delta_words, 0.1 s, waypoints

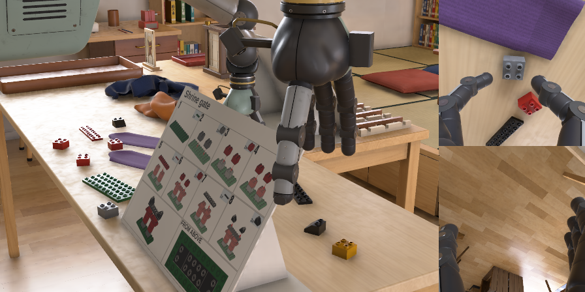R 88 222 602, 1 100 0, 42 -1 91, 126, tips 0 -75 145, 23 74 147, 0 74 147, -23 74 147. L 52 496 1453, 1 100 -1, 78 0 63, 45, tips 0 32 145, 23 -103 129, 0 -30 147, -23 -103 129. Base. Camera 1336, 0 32 95, 100 1 0

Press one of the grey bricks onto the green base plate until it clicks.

R right 0 ccw 1 L right 5 down 25 near 2 tipaway 0 close 7t500495500i500502503m500507499r500502502 B500500500
